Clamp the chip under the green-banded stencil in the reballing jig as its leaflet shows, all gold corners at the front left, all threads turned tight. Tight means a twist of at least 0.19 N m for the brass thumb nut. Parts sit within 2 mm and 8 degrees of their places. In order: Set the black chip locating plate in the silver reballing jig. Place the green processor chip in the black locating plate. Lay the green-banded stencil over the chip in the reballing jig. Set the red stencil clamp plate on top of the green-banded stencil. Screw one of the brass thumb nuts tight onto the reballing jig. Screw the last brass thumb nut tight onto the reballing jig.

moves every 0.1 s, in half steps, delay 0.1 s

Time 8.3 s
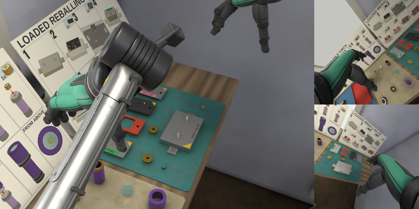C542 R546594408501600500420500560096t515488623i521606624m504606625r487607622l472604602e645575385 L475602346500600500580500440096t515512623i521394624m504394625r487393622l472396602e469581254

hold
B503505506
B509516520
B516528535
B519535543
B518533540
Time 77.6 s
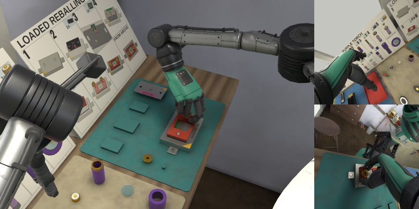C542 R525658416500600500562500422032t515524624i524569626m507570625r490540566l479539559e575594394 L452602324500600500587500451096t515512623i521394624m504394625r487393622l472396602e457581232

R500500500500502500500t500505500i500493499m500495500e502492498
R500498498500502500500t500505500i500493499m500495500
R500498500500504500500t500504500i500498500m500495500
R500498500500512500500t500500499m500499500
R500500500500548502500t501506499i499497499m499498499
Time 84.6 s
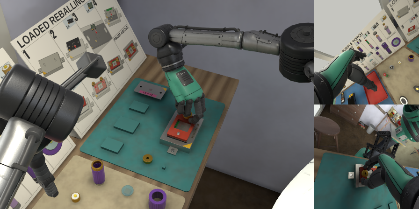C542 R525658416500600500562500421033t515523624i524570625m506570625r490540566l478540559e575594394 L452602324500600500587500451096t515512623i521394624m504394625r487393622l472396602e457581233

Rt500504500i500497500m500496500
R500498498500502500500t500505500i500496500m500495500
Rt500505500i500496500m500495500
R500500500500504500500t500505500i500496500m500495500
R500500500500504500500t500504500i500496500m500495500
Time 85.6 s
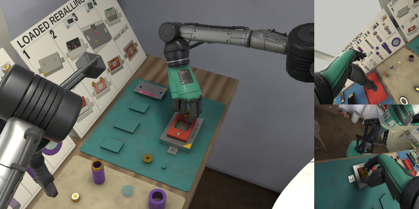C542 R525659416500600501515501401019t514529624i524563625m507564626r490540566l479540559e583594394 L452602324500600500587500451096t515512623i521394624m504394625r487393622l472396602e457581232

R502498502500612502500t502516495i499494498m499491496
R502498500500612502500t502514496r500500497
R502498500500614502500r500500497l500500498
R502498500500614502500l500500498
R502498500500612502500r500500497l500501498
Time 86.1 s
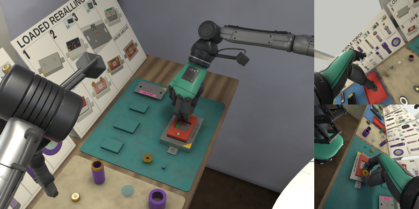C542 R525659416501600501426501433017t515531624i524563625m506563625r490540561l479540555e608595390 L452602324500600500587500451096t515512623i521394624m504394625r487393622l472396602e457581232

R502498500500610504500
R500498500500604504500r500501497l500501498e573506459 Le500500498
R500498500500596502500
R500498500500590502500
R500498498500586502500t500513496m500492497r500501499l500501498
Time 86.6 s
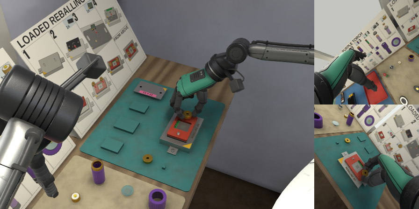C542 R525659416501600500401501516017t516531624i524564625m506563625r490541558l478541553e624596382 L452602324500600500587500451096t515512623i521394624m504394625r487393622l472396602e457581232

R500498498500584502500
R500500498500586500500
R498500500500590500500i498493498r500501499
R498498500500596500500
R498498500500604500500
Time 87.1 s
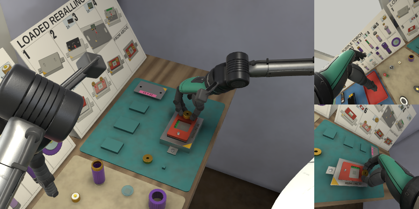C542 R525659416500600500441500581018t515531624i523563625m506563626r490542556l478542551e623595383 L452602324500600500587500451096t515512623i521394624m504394625r487393622l472396602e457581232

R498500500500610498500
R498500500500612498500
R500498500500612498500e395496545
R500498500500614498500
R500498502498614496500
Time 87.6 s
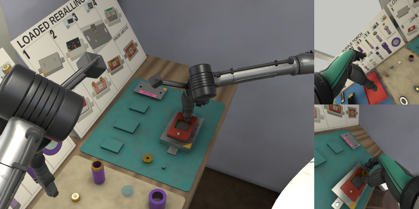C542 R525659416498600501533500594018t515530624i523563625m506563625r490542556l478542551e601595392 L452602324500600500587500451096t515512623i521394624m504394625r487393622l472396602e457581232

R500500500498614496500
R500498500498592498500
R500498498498550498500
R500498498498518498500
hold
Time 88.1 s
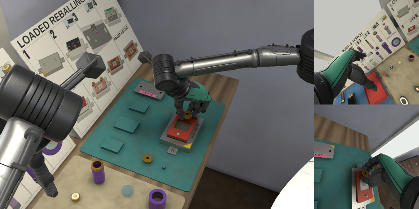C542 R524659416500600501582500557018t514530624i523562625m506563625r490542556l478542551e586596394 L452602324500600500587500451096t515512623i521394624m504394625r487393622l472396602e457581232

hold
R500498498500498500500t501508498i500497499m500496499
R500498498500494500500t500501500i500499500m500499500
R500498500500486500500t500499500i500501500m500501500
R500498500500470500500t500498500i499501500m500501500
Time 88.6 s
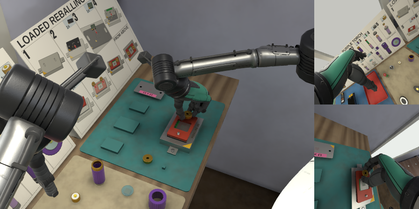C542 R524659416500600501580500560020t515529625i524564625m506564626r490542556l478542551e587596394 L452602324500600500587500451096t515512623i521394624m504394625r487393622l472396602e457581232

R500500500500438500500t500498500i500502500m500502500
R502500498500410500500t500497500i500503500m500503500
R502498498500394500500t500495500i500505500m500506499r500499502l500499501
R502498498500392500500r500498506l501498505
R502500500500390500500i500503500l500499504
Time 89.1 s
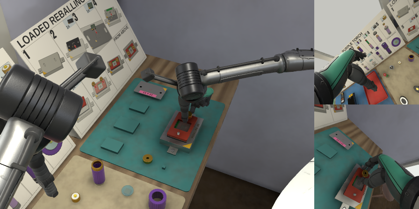C542 R525659416500600500517500599031t514524624i523569625m506570625r490541558l478541552e604596391 L452602324500600500587500451096t515512623i521394624m504394625r487393622l472396602e457581232

R502500500500390502500m500501500l501498504
R502500500500390502500r500500502l501498503
R502498498500392502500r500500502l501499503e573500459
R502498500500400502500r500500502
R502498502500408504500r500500502
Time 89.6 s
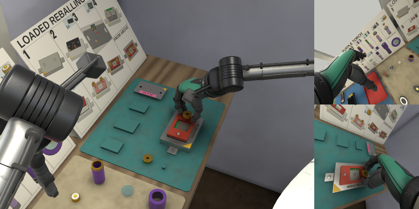C542 R525659416502600500430501571033t514523624i523570625m506571625r490540564l479539558e624595382 L452602324500600500587500451096t515512623i521394624m504394625r487393622l472396602e457581232

R502500502500412502500r500500502l500500502
R502498504500416502500
R500498504500416502500
R500498502498412502500
R500498502498408502500
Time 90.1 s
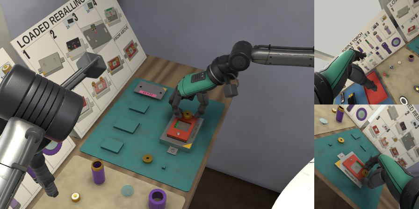C542 R525659416501600501400501502033t514523624i523570625m506571625r490540566l479539560e623595382 L452602324500600500587500451096t515512623i521394624m504394625r487393622l472396602e457581232

R498498502498402500500
R498500500500396500500
R498500500500392500500e413496542
R500498500498390500500
R498496500498390498500
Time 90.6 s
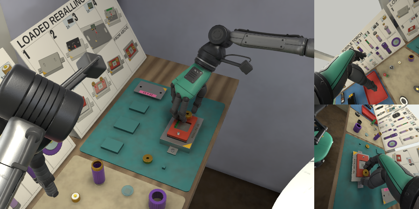C542 R525658416499600501437500422033t514523624i523570625m506571625r490540566l479539560e604595391 L452601324500600500587500451096t515512623i521394624m504394625r487393622l472396602e457580232

R500502498500390496500e394498525
R498500500500390498500
R498498500500390498500
R498498498500390496500e418494502
R500498498502390496500
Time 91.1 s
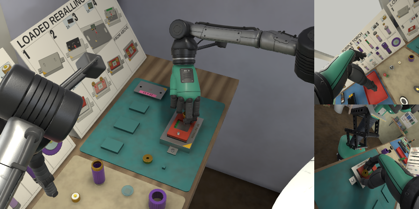C542 R525659416499600500528500404033t514523624i523570625m506571625r490540566l479539560e581594394 L451602324500600500587500451096t515512623i521394624m504394625r487393622l472396602e457581232

R500496500502416496500
R500498500500458496500
R500500500500488498500
hold
Rt501501500
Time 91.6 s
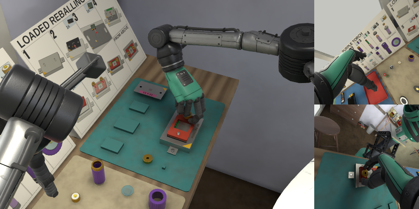C542 R525659416500600500562500422033t514523624i523570625m506571625r490540566l479539560e575594394 L452602324500600500587500451096t515512623i521394624m504394625r487393622l472396602e457581232

Rt501505500i500495500m500495500
R500498498500502498500
Rt500505500i500495500m500495500
R500500500500502500500t500504500i500495500m500495500
R500500500500504500500t500504500i500495500m500495500
R500498500500506500500t500499500i501500500m500495500
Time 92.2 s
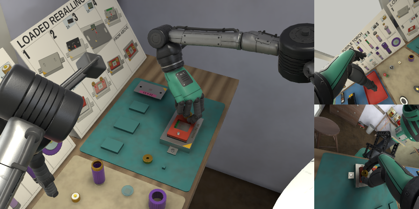C542 R525659416500600500561500421021t515529625i523564626m506564625r490540566l479539560e575594394 L452602324500600500587500451096t515512623i521394624m504394625r487393622l472396602e457581232

R500500500500532500500t500503499i500498499m500499499
R502500502502572502500t501509497i499496498m500497498r500500498l500501498e532500504
R502500502502600502500t501515496i499493498m500495497r500500497l501500497
R502498500500610502500t502514496i499492498m500494497l501500497
R502498500498612502500m500493497r500500497l501500497
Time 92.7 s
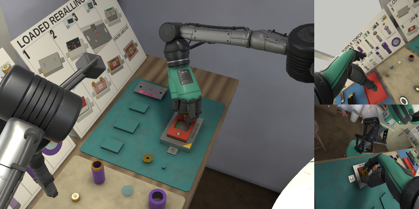C542 R525659416500600501513501401018t514531624i524563625m506564625r490540564l479539557e585595394 L451602324500600500587500451096t515512623i521394624m504394625r487393622l472396602e457581232

R502498500498614502500r500500497
R502498500500614502500l500500498
R502498500500612502500r500500497l500500498
R502498500500612502500
R502498498500612502500t503512497r500501497l500501498
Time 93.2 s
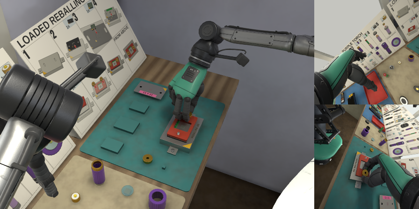C542 R525659416501600500424501434018t515531624i524563625m506563625r491540560l479539554e610595389 L452602324500600500587500451096t515512623i521394624m504394625r487393622l472396602e457581232

R502498498502608502500e581502457
R500498498502598502500
R500498498502590502500r499501499l500501499e548502471
R500498498500588502500
R500500498500586502500
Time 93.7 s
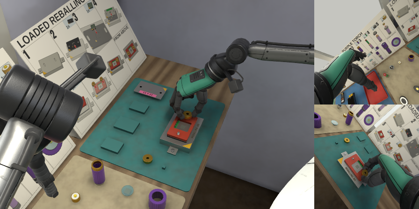C542 R525659416501600500401501517018t516531624i524563625m506563625r490541557l479541552e625595381 L451602324500600500587500451096t515512623i521394624m504394625r487393622l472396602e457581233

R500500498500586500500m500494498r500501499l500501499
R498500498502590500500
R498498498502594500500
R498498498502602500500
R498500498500608498500
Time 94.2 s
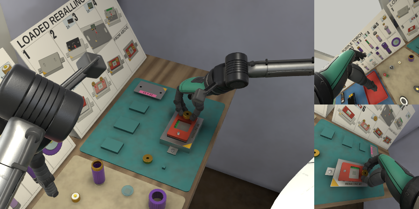C542 R525659416500600500444500583018t516531624i524563625m506563625r490542556l478542551e621595384 L452602324500600500587500451096t515512623i521394624m504394625r487393622l472396602e457581233

R496500500500612498500
R496498500502612498500e395500547
R498498500502612498500
R498498500500612496500
R498500500498612498500
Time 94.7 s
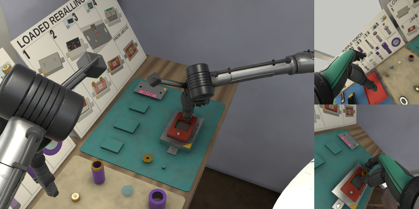C542 R525659416499600500538500593018t515530624i524562625m506563625r490542556l478542551e597596393 L452602324500600500587500451096t515512623i521394624m504394625r487393622l472396602e457581232

R498498500500602498500
R498498500500564498500e445498506
hold
R500498500498504498500
hold
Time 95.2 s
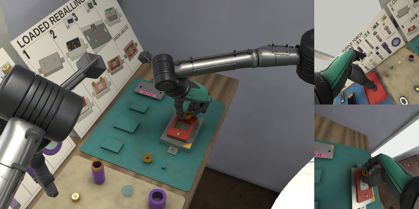C542 R525659416499600501582500557018t515530624i524562625m506563625r490542556l478542551e586596394 L452602324500600500587500451096t515512623i521394624m504394625r487393622l472396602e457581232

Rt503514496i498493498r500501500
Rt502510497i499495498m500496498
R498498500500498500500t501503500i500499500m500499500r499500500
R500498500500494500500t500499500i500501500m500501500r500499500
R500498500500484500500t500498500i500501500m500501500
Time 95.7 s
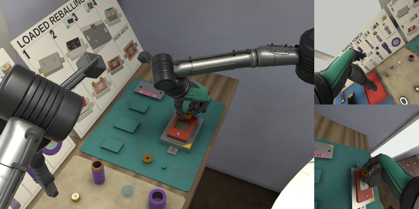C542 R524659416500600500582500557019t515530625i524563626m506564625r490542556l478542551e586596394 L452602324500600500587500451096t515512623i521394624m504394625r487393622l472396602e457581232

R500500500500468500500t500498500i500502500m500502500
R500500498500436500500t500498500i500502500m500502500
R500500498500408500500t500495500i500506500m500506500r500500502l500499501
R502498498500394500500m500506500r500500504l500498504
R502500498500390500500m500504500r500499503l501497504
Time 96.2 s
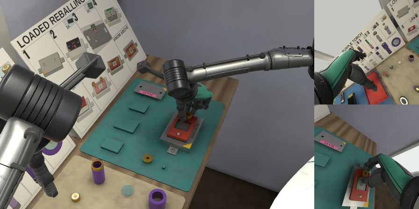C542 R524659416501600500543500590028t515525625i524568625m506568625r490542557l478541552e599596393 L451602324500600500587500451096t515512623i521394624m504394625r487393622l472396602e457581232

R502500500500390502500m500501500r500499506l501499505
R502500500500390502500
R502498500500390502500r500499504l500500503
R502498498500392502500r500500502
R502498500500400504500r500500502l500500502
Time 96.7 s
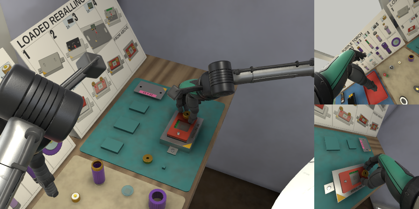C542 R525659416502600500449501586033t515523624i524570625m506571625r490540564l479539558e622595383 L452602324500600500587500451096t515512623i521394624m504394625r487393622l472396602e457581232

R502500502500408504500e531502480
R502500504500414502500
R502498504500416502500
R502498502500416502500
R500498502498412502500
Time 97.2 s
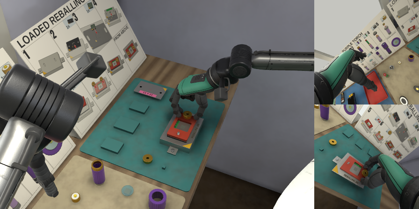C542 R525659416501600501403501524033t515523624i524570625m506571625r490540566l478539559e624595381 L452602324500600500587500451096t515512623i521394624m504394625r487393622l472396602e457581232

R498498502498408502500
R498498502498402500500
R498498500500396500500
R498498500500390500500
R498500500498390498500
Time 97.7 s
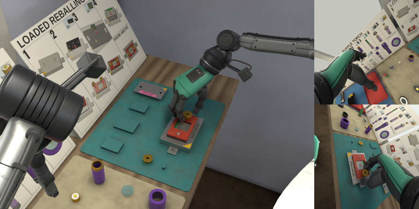C542 R525659416500600501419501442033t515523624i524570625m506571625r490540566l478539559e609595390 L452602324500600500587500451096t515512623i521394624m504394625r487393622l472396602e457581232

R498500500498390498500e392494533
R500500498500390498500
R500496500500390498500
R500500498500390496500
R498500498500390496500e418494502
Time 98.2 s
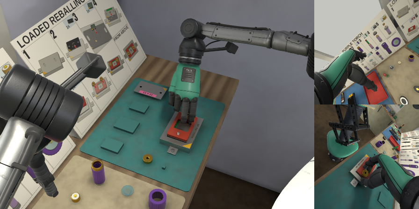C542 R525659416499600500502500400033t515523624i524570625m506571625r490540566l478539559e584595394 L452602324500600500587500451096t515512623i521394624m504394625r487393622l472396602e457581232

R498500498502390496500
R498496500500420496500
R500498500500462496500
hold
R502500500
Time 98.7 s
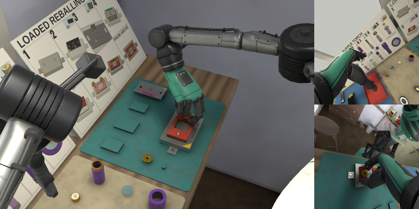C542 R524659416500600500562500422033t515523624i524570625m506571625r490540566l478539559e575594394 L451602324500600500587500451096t515512623i521394624m504394625r487393622l472396602e457581232

Rt500502500i499498500m500499500
Rt500505500i499495500m500495500
Rt500505500i500495500m500495500
R502500500500502502500t500505500i500495500m500495500
Rt500505500i500495500m500495500
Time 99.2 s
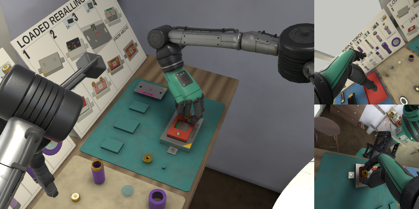C542 R525659416501600500562500421024t515527624i524566625m506566625r490540566l478539559e575594394 L451602324500600500587500451096t515512623i521394624m504394625r487393622l472396602e457581232

R502498500500504500500t500504500i500495500m500495500
R500498500500506500500t500499500m500497500
R500500500500536500500t501505499i500498499m500498499
R500500500500576500500t501511497i499496498m500495497r500500497l501500498
R502500500500602500500t502516495i498494497m500493496e554500502
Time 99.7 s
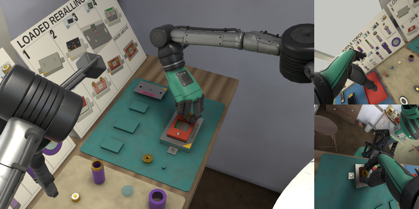C542 R525659416500600500547500412019t515529625i524562626m506564626r490540566l478539559e579595394 L451602324500600500587500451096t515512623i521394624m504394625r487393622l472396602e457581232

R502498500500610502500l501500497
R502498500500612502500i499492498m499492497r500500497
R502498500500614502500l500500498
R502498500500614502500r500500497l500500498
R502498500500612502500
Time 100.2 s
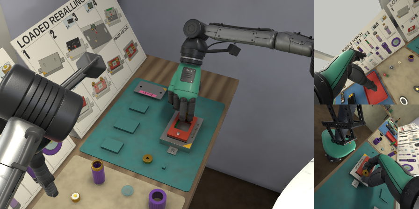C542 R525659416501600501453501412017t515531624i524562625m506563625r490540561l479540555e601595392 L452602324500600500587500451096t515512623i521394624m504394625r487393622l472396602e457581232

R502498500500612502500r500500497l500501498
R502498500500612502500
R502498500502606504500r499501498l500501498
R502498500502596504500e563502464
R500498500502590502500
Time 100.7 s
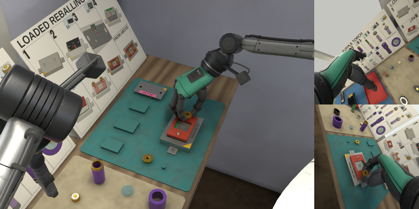C542 R525659416501600500401501487017t515531624i525563626m506563625r490541558l479541553e622595383 L451602324500600500587500451096t515512623i521394624m504394625r487393622l472396602e457581232

R500498500500586500500i498491497r500501499l500501499
R500498500500584500500
R500498498500584500500e506502498
R500498498500588500500r500501499l500500499
R500498500500594500500
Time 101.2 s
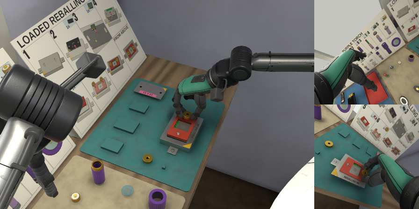C542 R525659416501600500419501559017t515531624i524562625m506563625r490542557l478542552e625595381 L451602324500600500587500451096t515512623i521394624m504394625r487393622l472396602e457581232

R500498500502602500500
R500498500502610500500
R500498500500612500500
R500498500500612498500e401500545
R500498500500612498500
